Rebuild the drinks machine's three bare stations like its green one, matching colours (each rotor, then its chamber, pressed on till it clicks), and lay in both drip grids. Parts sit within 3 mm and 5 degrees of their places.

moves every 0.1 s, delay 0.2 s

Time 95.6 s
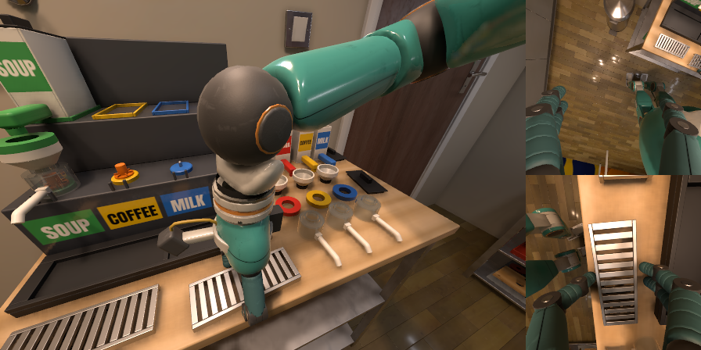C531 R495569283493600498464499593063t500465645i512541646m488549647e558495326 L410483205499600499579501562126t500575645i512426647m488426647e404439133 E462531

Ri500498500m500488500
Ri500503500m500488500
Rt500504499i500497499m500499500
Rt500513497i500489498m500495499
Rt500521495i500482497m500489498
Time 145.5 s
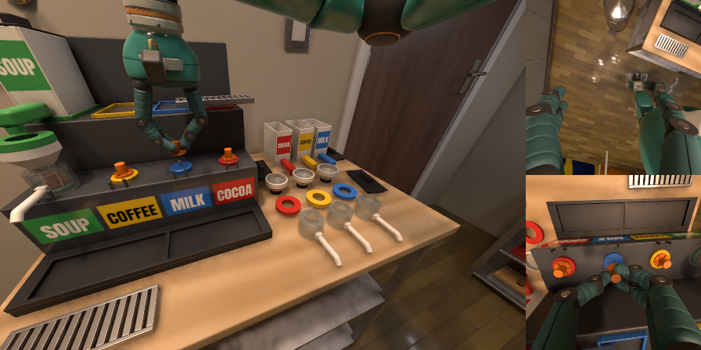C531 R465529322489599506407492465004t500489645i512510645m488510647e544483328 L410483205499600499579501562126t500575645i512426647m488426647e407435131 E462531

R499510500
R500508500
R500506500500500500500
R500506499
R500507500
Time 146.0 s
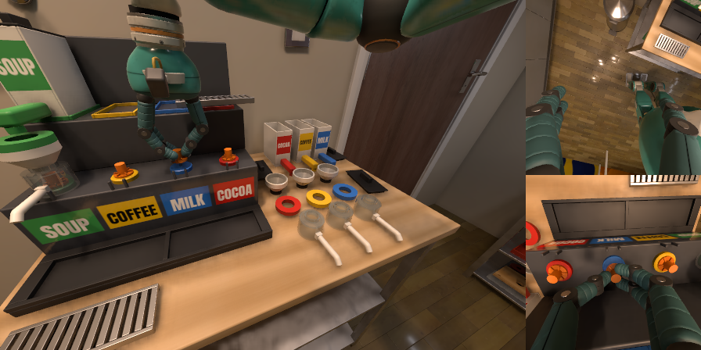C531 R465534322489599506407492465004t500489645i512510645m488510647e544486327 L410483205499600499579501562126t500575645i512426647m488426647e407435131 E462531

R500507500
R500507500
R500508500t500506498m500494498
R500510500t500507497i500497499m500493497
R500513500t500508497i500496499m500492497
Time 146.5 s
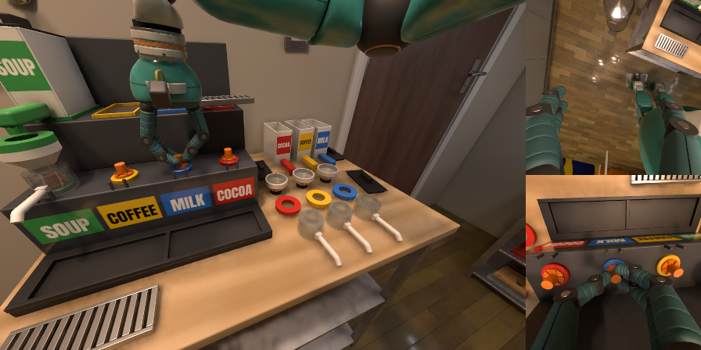C531 R465536322489599506407492465003t500490645i512509645m488510646e544487327 L410483205499600499579501562126t500575645i512426647m488426647e407435132 E462531

R500515500499500499500t500509497m500493498
R500516500
hold
hold
R499503500
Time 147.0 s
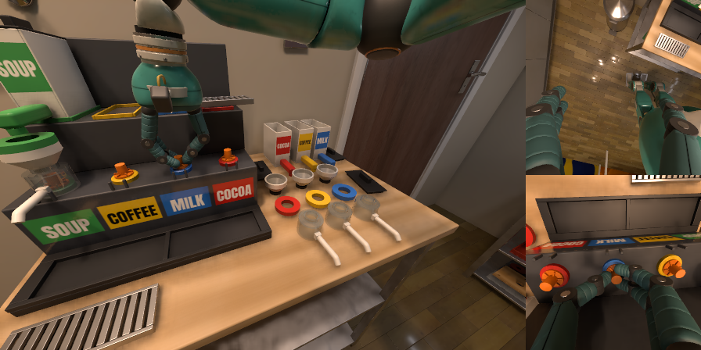C531 R466532324489599506407491465002t500490644i512509645m488509646e546483330 L412479207499600499578501562126t500575645i512426647m488426647e408431134 E462531

R499505500t500508497
R499503499t500503498i500501500m500498498
R500501499t500494500i500507501m500506500
R500498500t500488501i500512502m500512501
R500496500t500493501i500506502m500506501
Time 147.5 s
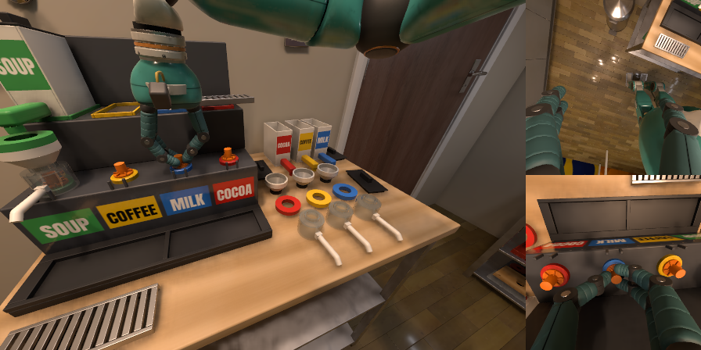C531 R465536322490599505407492465003t500490644i512510645m488510646e544487327 L410483205499600499579501562126t500575645i512426647m488426647e407435132 E462531

R500496500t500490501i500510501m500510500
hold
hold
hold
hold
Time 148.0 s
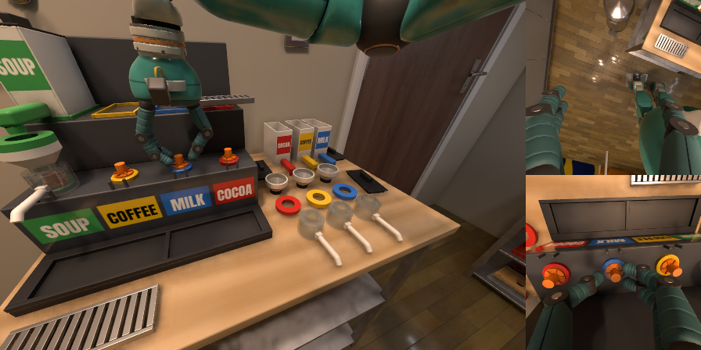C531 R465535322490599505407492465029t500476646i512523647m488523646e544486327 L410482205499600500579501562126t500575645i512426647m488426647e407435131 E462531

hold
hold
R503493499500499500500
R507485497500497500500t500496500i500504500m500504500
R517480494500494499500t500488500i500512500m500512500
R528482492499491498500t500486500i500514500m500514500
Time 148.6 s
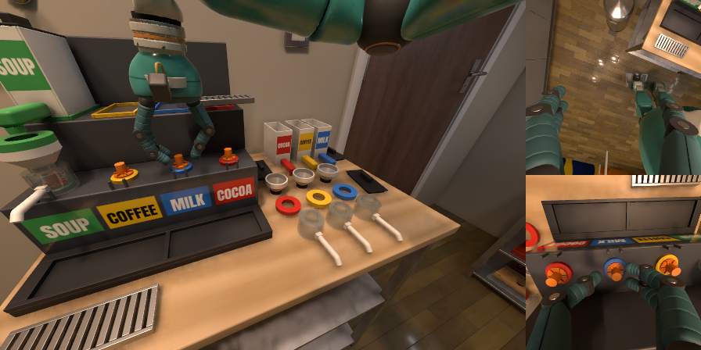C531 R466533321489599505407492464032t500475646i512524647m488524646e545486327 L410483205499600499579501562126t500575645i512426647m488426647e407435131 E462531

R540492492499487498500
R548505493499485498500
R550515494499484497500
R549520495499484497500
R547524495499484497500
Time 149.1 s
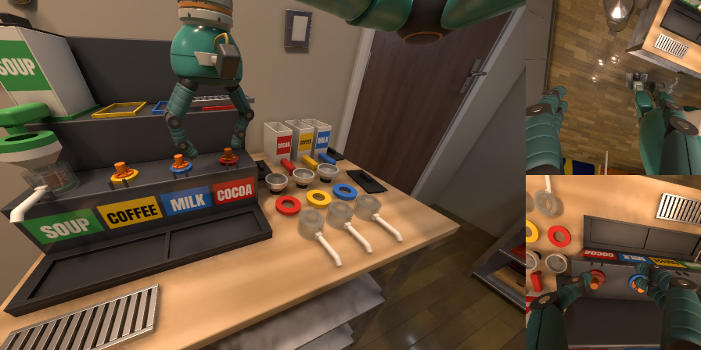C531 R485529317491600502417494445060t500461646i512538647m488538646e559483329 L410483205500600499579501562126t500575645i512426647m488426647e407435131 E462531

R546526494500483497500
R546527494500483497500
R545528495500484497500
R543527495500485497500
R539524495500486497500
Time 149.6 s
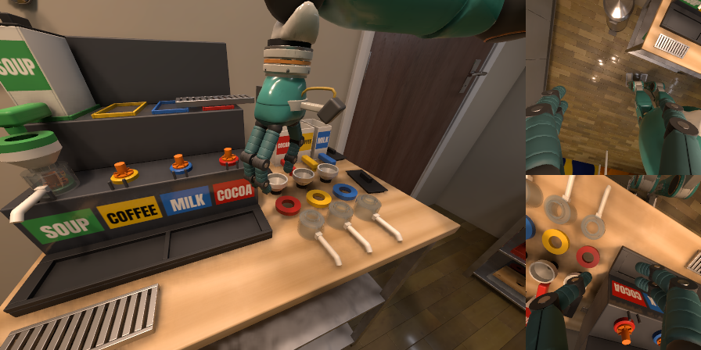C531 R513544314497600500439498420061t500461646i512539647m488539646e588482324 L410483205500600500579501562126t500575645i512426647m488426647e407435131 E462531

R529518496500489498500
R519512498500493499500
R509506499500497499500
R503502499
hold
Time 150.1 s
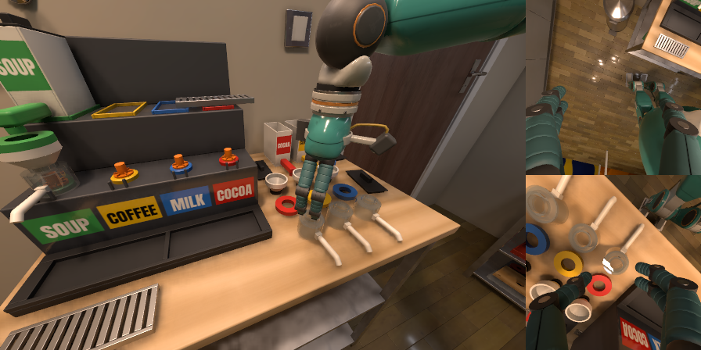C531 R527552312500600500454500411061t500461646i512539647m488539646e599479320 L410483205499600499579501562126t500575645i512426647m488426647e407435131 E462531

hold
hold
R499507499
R498515498
R499520497
R499520498
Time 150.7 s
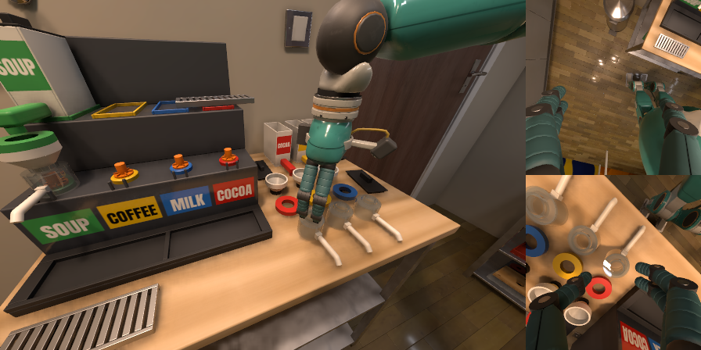C531 R526555311500600500454500411061t500461646i512539647m488539646e598481320 L410483205499600499579501562126t500575645i512426647m488426647e407435132 E462531

R499518498
R500515499
hold
R500503500
hold
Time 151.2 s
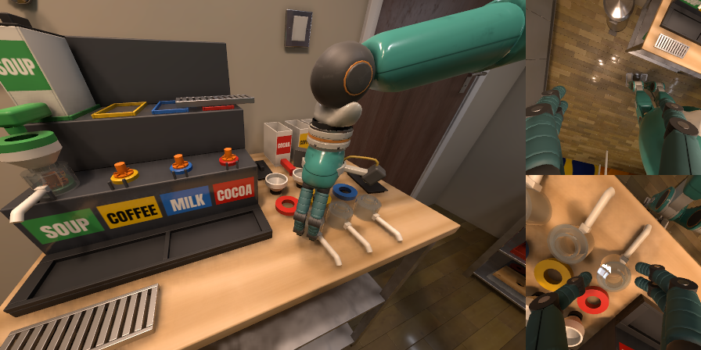C531 R526564311500600500454500411061t500461646i512539647m488539646e597486319 L410483205499600499579501562126t500575645i512426647m488426647e407435131 E462531

Rt500508500i500492500m500492500
Rt500512500i500488500m500488500
Rt500512500i500488500m500488500
Rt500512500i500488500m500488500
Rt500506498i500496499m500497499
Rt500519493i500487496m500488496
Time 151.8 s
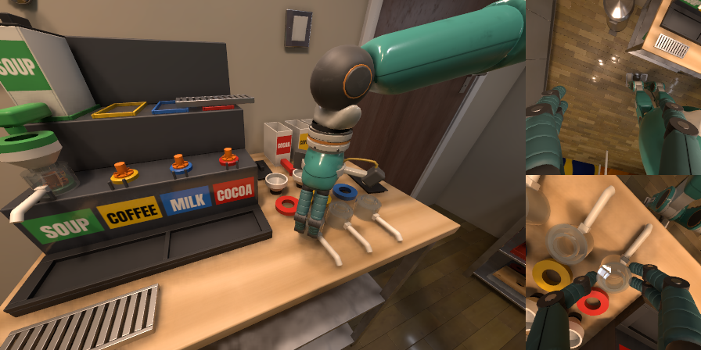C531 R526564311500600500454500411041t500470647i512529647m488529647e597487319 L410483205499600499579501562126t500575645i512426647m488426647e407435131 E462531

Rt500530487i500479492m500479493
Rt500531486i500476491m500476492
Rt500532486i500473491m500474492
hold
Rt500531487
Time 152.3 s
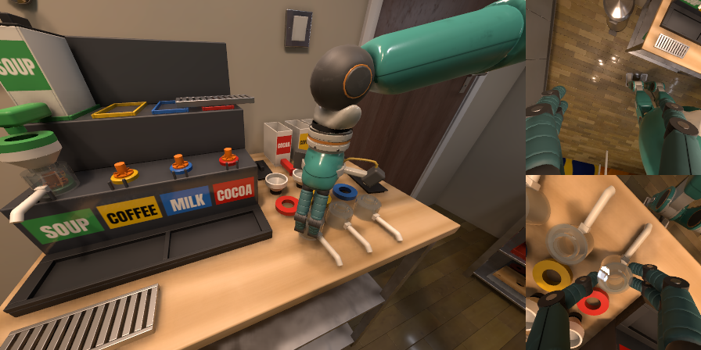C531 R526564311500600500454500411038t500473645i512529647m488529646e597487319 L410483205499600499579501562126t500575645i512426647m488426647e407435131 E462531

Rm500474491
hold
R498496500
R493490499
R484482499
R474476498
R465472497500501500500
R460469497e461500514
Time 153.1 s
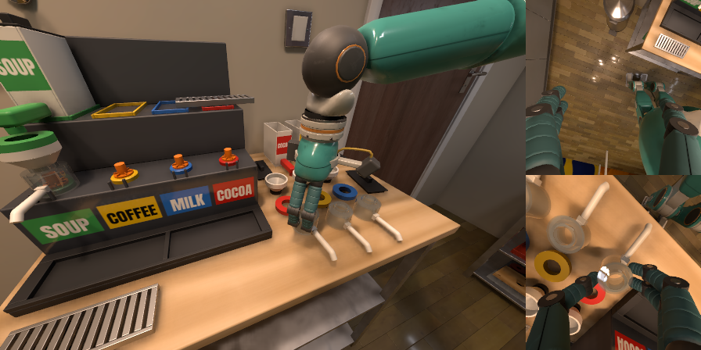C531 R519557310500600500454500411038t500473645i512529647m488529646e592487322 L410483205499600499579501562126t500575645i512426647m488426647e407435132 E462531

R458466497
R458465496
R458466495
R458466496500501500500
R457468498
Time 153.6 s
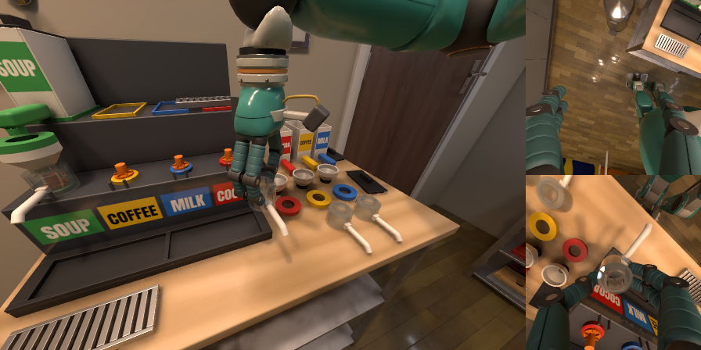C531 R497539308500600500453500412038t500473645i512529647m488529646e569486328 L410483205499600499579501562126t500575645i512426647m488426647e407436132 E462531

R455471500
R452474502e452482499
R451478505e454476497
R449483507e454481493
R448489507500501501500
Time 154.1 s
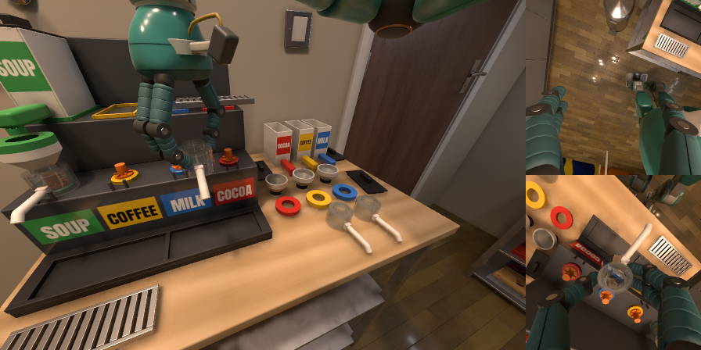C531 R475525309500600500452500412038t500473645i512529647m488529646e548481329 L410483205499600499579501562126t500575645i512426647m488426647e407436132 E462531

R449497508
R453504509501501500500
R461509507
R472510505
R485508504
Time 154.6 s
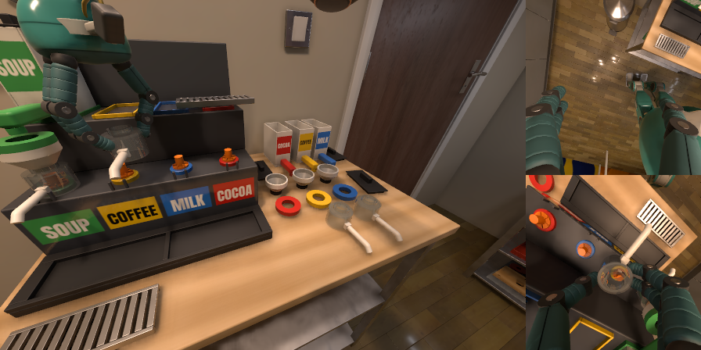C531 R447523313501600500451500413038t500473645i512529647m488529646e520475320 L410483205499600499579501562126t500575645i512426647m488426647e407436132 E462531

R494503502
R499501501
R500500500500500501500
hold
hold
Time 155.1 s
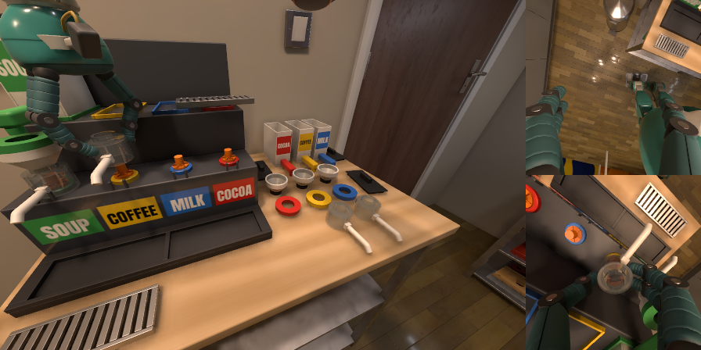C531 R443525314501600500451500413038t500473645i512529647m488529646e516475318 L410483205499600499579501562126t500575645i512426647m488426647e407436131 E462531

hold
R501503500500501500500
R501509500499503500500
R500513500499503501500
R500514500
R500512500500501500500
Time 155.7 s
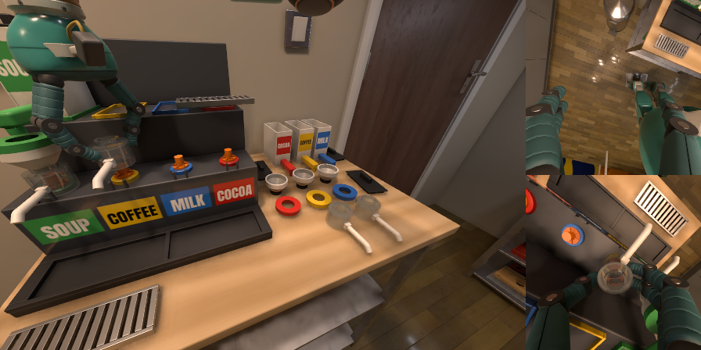C531 R443529314499600499448499414038t500473645i512529647m488529646e517477318 L410483205499600499579501562126t500575645i512426647m488426647e407436132 E462531

R500509500
R500508500
R500507500
R500507500
R500507500
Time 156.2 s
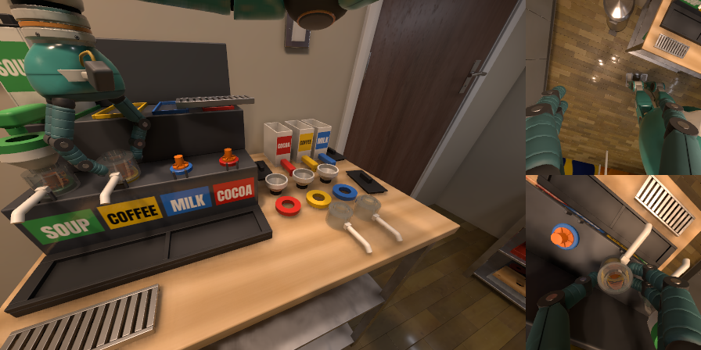C531 R443534314499600499447499415038t500473645i512529647m488528646e518480318 L410483205499600499579501562126t500575645i512426647m488426647e407436131 E462531

R500508499
R500510499
R500513499
R501515499
R501517500
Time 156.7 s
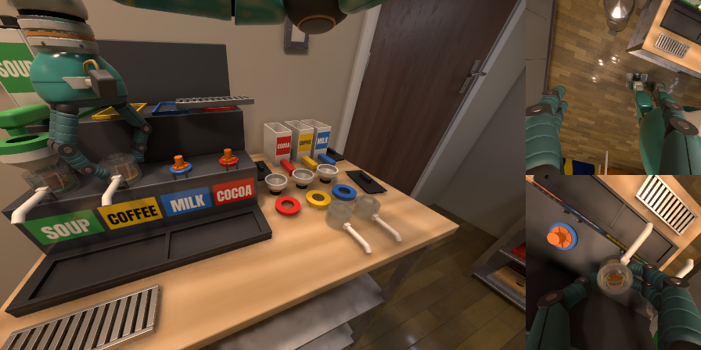C531 R442533310499600499447499415038t500473645i512528646m488528646e517480313 L409482201499600499579501561126t500575645i512426647m488426647e405434128 E462531

R501518500
hold
Rt500532486i500475492m500476493
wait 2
R500504500
R501506500t500525491i500481495m500482495
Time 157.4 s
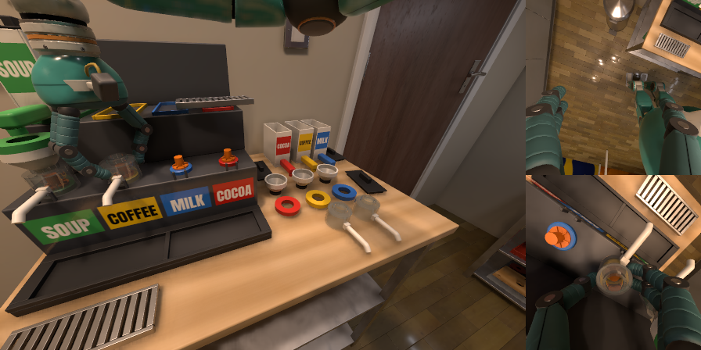C531 R445532312498600500448499415038t500472644i512527645m488527645e519478316 L412480203500600499579501562126t500575645i512426647m488426647e408432130 E462531

R501505499t500509498i500493499m500493499
R501502499t500499500i500501500m500501500
R501500500t500498500i500502500m500501500
R501498500t500500499i500500499
Rt500499500i500501500m500501500
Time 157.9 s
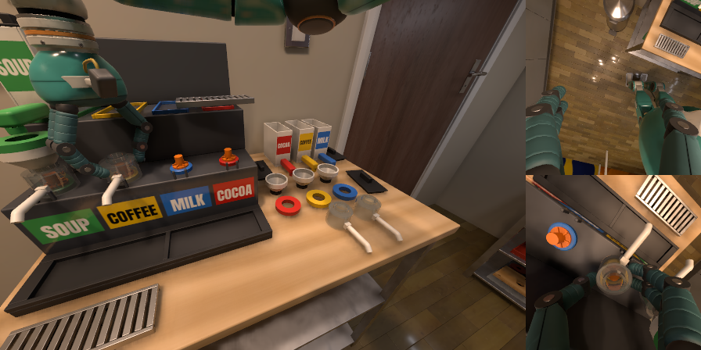C531 R443535314499600499448499415043t500470644i512529646m488529646e518481318 L410483205499600499579501562126t500575645i512426647m488426647e407435132 E462531

Rt500496500i500504500m500504500
R500499500t500494501i500506501m500506501
Ri500505501m500506501
Rm500503501
Ri500501500
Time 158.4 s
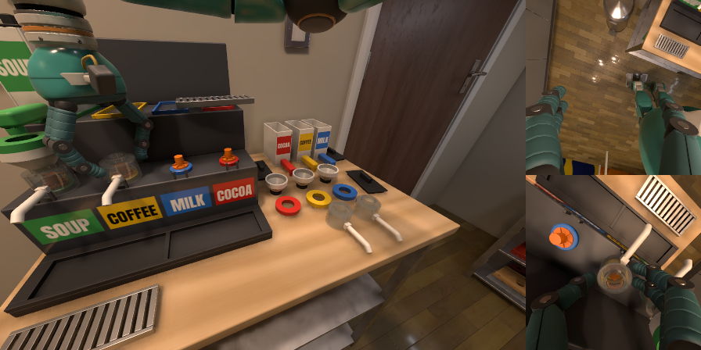C531 R443534314499600499448499415052t500465645i512534646m488534646e518480318 L410483205499600500579501562126t500575645i512426647m488426647e407435131 E462531

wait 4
R500502499
hold
hold
hold
R501494499
R505486497
R513481492
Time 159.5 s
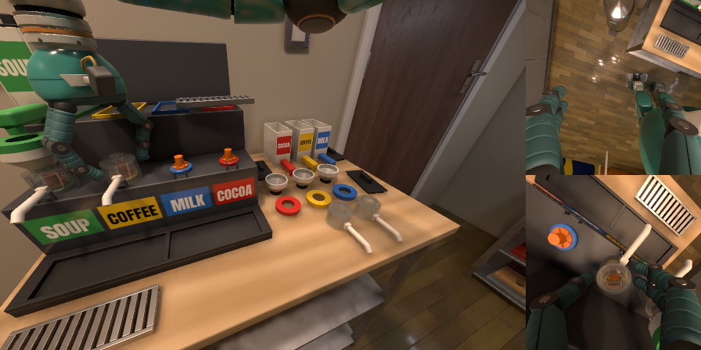C531 R443534314499600499448499415055t500464645i512536646m488536647e518480318 L410483205499600499579501562126t500575645i512426647m488426647e407436131 E462531

R523483489500501500500t500496500i500503500m500503499
R537487490500502500500
R548493494499503499500i500503500m500503500
R554500499499504499500m500501500
R555506503500504499500
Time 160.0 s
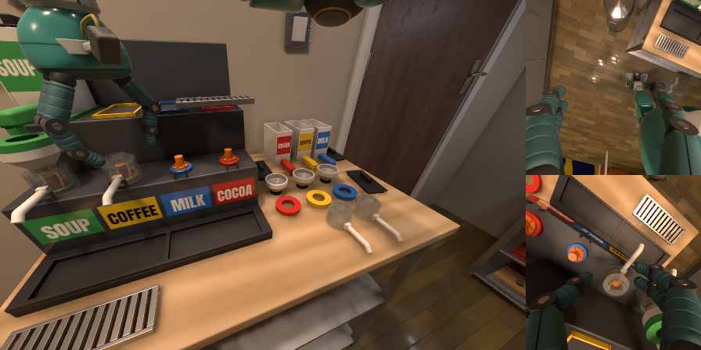C531 R456526309499600500446499416060t500461645i512538646m488538646e531479325 L410483205500600500579501562126t500575645i512426647m488426647e407436132 E462531

R555511505500504499500
R554513506499504499500e555501507
R553515507499503500500
R553516508500502500500
R553518508500502499500
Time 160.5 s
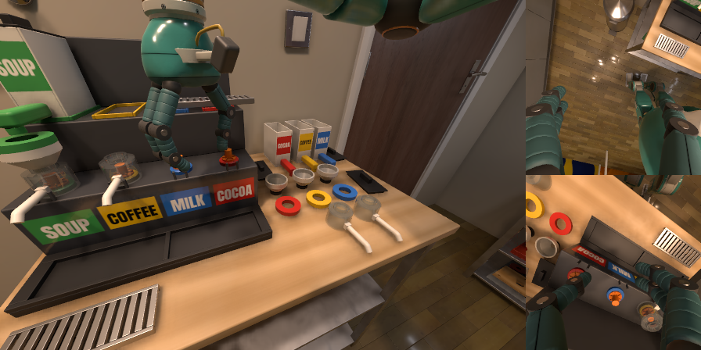C531 R485530311500600500440500420062t500460645i512539646m488539646e560480330 L410483205500600500579501562126t500575645i512426647m488426647e407435131 E462531

R552519508500502499500
R551521507
R551521505500501500500
R551522504500502500500
R551522504
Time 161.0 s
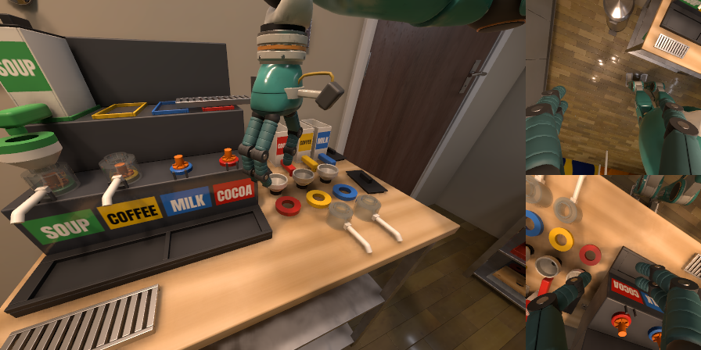C531 R513540315500600500438500422062t500460645i512539646m488539646e590478324 L410483205500600499579501562126t500575645i512426647m488426647e407436131 E462531

R549522504
R544520503500501499500
R534516502
R523510502
R511505501
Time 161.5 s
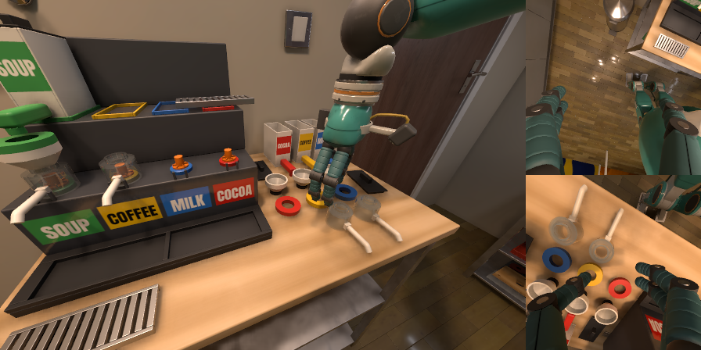C531 R536550317500600500436500423062t500460645i512539646m488539646e607469315 L410483205499600499579501562126t500575645i512426647m488426647e407436131 E462531

R503502500
hold
hold
hold
hold
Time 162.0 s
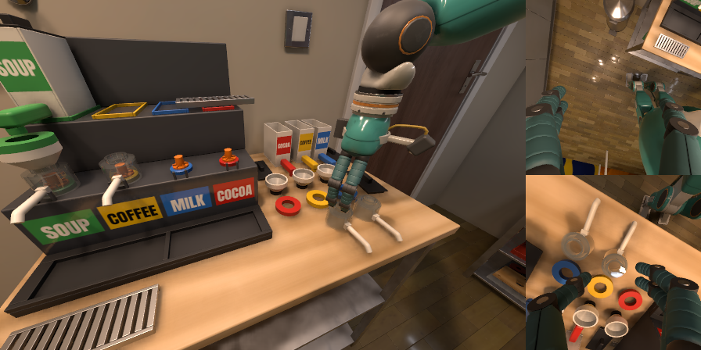C531 R543553317500600500436500423062t500460645i512539646m488539646e611465312 L410483205499600499579501562126t500575645i512426647m488426647e407436131 E462531

hold
R500499500
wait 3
R500507500
R499515500
R499520500
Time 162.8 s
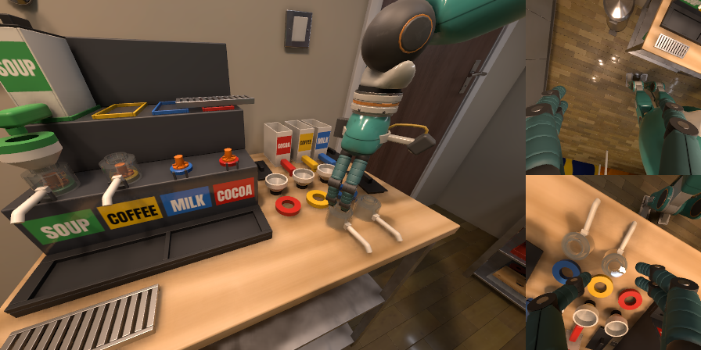C531 R543554317500600500436500423062t500460645i512539646m488539646e611466312 L410483205499600499579501562126t500575645i512426647m488426647e407436131 E462531

R500520500
R500517499
R500514499
R500508500
hold
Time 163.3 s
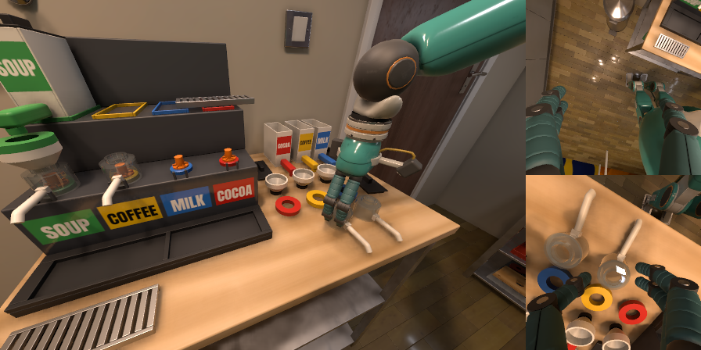C531 R542563317500600500436500423062t500460645i512539646m488539646e609472313 L410483205499600499579501562126t500575645i512426647m488426647e407436131 E462531

R500500500
Rt500504500i500496500m500496500
Rt500512500i500488500m500488500
Rt500512500i500488500m500488500
Rt500512500i500488500m500488500
Rt500502500i500498500m500498500
Rt500513496i500491497m500491497
